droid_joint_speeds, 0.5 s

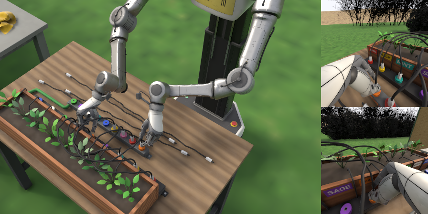R joints 45 23 -61 58 6 -44 119, 826 -145 92, 34 40 -85, 77 -64 1, 4, tips 16 35 134, 17 65 136, 7 47 80, -11 44 71. L joints 46 21 -75 76 3 -79 150, 725 75 92, 46 -26 -85, -50 -87 0, 5, tips 16 -36 135, 17 -67 135, 7 -47 80, -11 -44 71. Torso joints 868. Base. Camera 1364 639 1340, -52 -38 -77, -61 79 2

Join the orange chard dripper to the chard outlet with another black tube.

[0.00, 0.00, 0.00, -0.01, 0.00, 0.01, 0.00, 0.99, 0.002, 0.011, 0.000, 0.003, -0.017, -0.001, 0.000, 0.000, 0.000, 0.000, 0.000, 0.000, 0.00, 0.00, 0.00, 0.00, 0.00, 0.00, 0.00, 1.00, 0.002, -0.013, 0.000, 0.001, 0.011, 0.000, 0.000, 0.000, 0.000, 0.000, 0.000, 0.000, 0.000, 0.000, 0.000, 0.000]
